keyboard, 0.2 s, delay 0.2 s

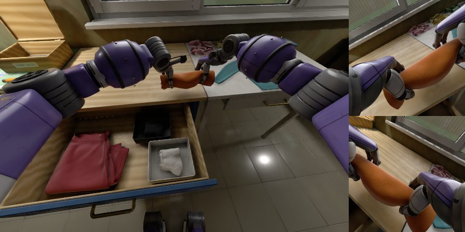R 129 361 525, -18 98 -6, -35 -1 94, 31, tips 15 19 125, 21 65 125, 4 66 125, -13 60 122. L -17 362 491, 16 99 2, 8 1 -100, 31, tips 16 -20 124, 21 -67 126, 4 -65 125, -13 -61 122. Base. Head 0 53. Camera 1216, 0 79 61, 100 0 0

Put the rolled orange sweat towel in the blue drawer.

R> a9 r6 s19 i1 e2 j1 x5 thumb 0 1 -1 index 0 -1 0 middle 0 -1 0 ring 0 -1 -1 L> a11 r6 s14 i1 e2 j1 x3 index 0 1 0 middle 0 1 0
